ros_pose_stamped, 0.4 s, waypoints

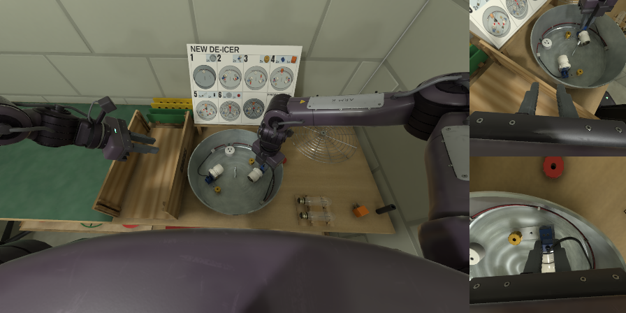R 447 -100 73, 0 0 -100, -72 -69 0, 16. L 411 260 251, 32 -56 -76, -87 -50 0, 28. Base. Camera 123 4 682, 51 1 -86, 3 -100 0
right_pose: {position: {x: 0.4465, y: -0.1005, z: 0.0726}, orientation: {x: 0.920, y: -0.392, z: 0.000, w: 0.000}}
right_gripper: {position: 0.0158}
left_pose: {position: {x: 0.4107, y: 0.2596, z: 0.2505}, orientation: {x: 0.813, y: -0.469, z: 0.298, w: 0.174}}
left_gripper: {position: 0.0278}
base: {forward: 0.0000, left: 0.0000, turn_left: 0.000}

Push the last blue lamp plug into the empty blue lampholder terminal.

right_pose: {position: {x: 0.4505, y: -0.0984, z: 0.0545}, orientation: {x: 0.923, y: -0.385, z: 0.002, w: 0.001}}
right_gripper: {position: 0.0000}
left_pose: {position: {x: 0.4110, y: 0.2595, z: 0.2505}, orientation: {x: 0.813, y: -0.470, z: 0.298, w: 0.174}}
base: {forward: -0.0001, left: -0.0001, turn_left: 0.000}
